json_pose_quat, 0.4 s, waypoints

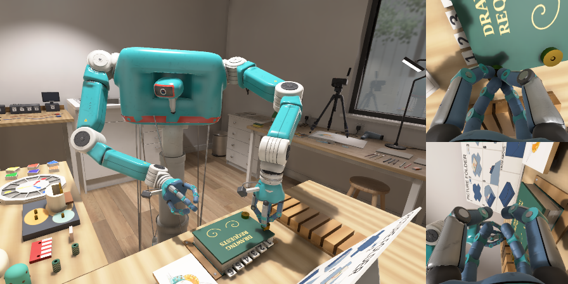R 499 38 109, 88 48 -3, -33 55 -77, 20, tips 0 -17 123, 17 0 123, 0 17 123, -17 0 123. L 547 251 75, 0 1 -100, -56 -83 0, 0, tips 0 10 123, 13 0 124, 0 -1 117, -14 0 124. Base. Camera 1086 -28 477, -94 20 -29, 19 98 5
{"right": {"position": [0.499, 0.038, 0.109], "rotation": [0.683, -0.457, 0.555, -0.131], "gripper": 0.020, "thumb": [0.000, -0.017, 0.123], "index": [0.017, 0.000, 0.123], "middle": [0.000, 0.017, 0.123], "ring": [-0.017, 0.000, 0.123]}, "left": {"position": [0.547, 0.251, 0.075], "rotation": [0.003, -0.956, 0.293, 0.000], "gripper": 0.000, "thumb": [0.000, 0.010, 0.123], "index": [0.013, 0.000, 0.124], "middle": [0.000, -0.001, 0.117], "ring": [-0.014, 0.000, 0.124]}, "base": [0.000, 0.000, 0.000]}

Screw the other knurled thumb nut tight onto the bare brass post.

{"right": {"position": [0.498, 0.038, 0.109], "rotation": [0.684, -0.457, 0.554, -0.128], "middle": [0.000, 0.016, 0.123]}, "left": {"position": [0.547, 0.251, 0.065], "rotation": [0.006, -0.955, 0.297, -0.001], "thumb": [0.000, -0.001, 0.117], "index": [-0.004, 0.000, 0.114], "ring": [0.003, 0.000, 0.114]}}
